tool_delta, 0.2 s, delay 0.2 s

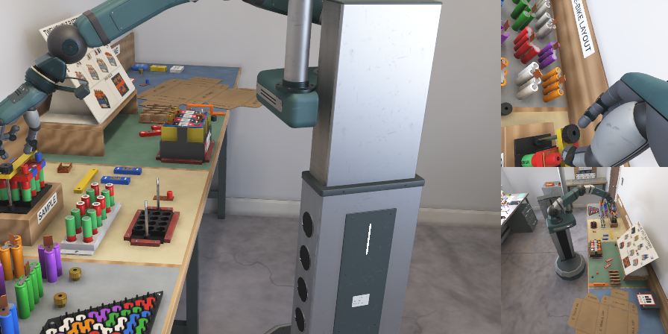R -453 415 1075, -13 98 16, -76 0 -66, 17, tips 15 25 124, 15 69 125, 7 44 74. Base. Camera 1431, 1 37 93, 100 -4 0

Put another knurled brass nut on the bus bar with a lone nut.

R500500500500500500499t500500500i500500500m500500500 B500500628
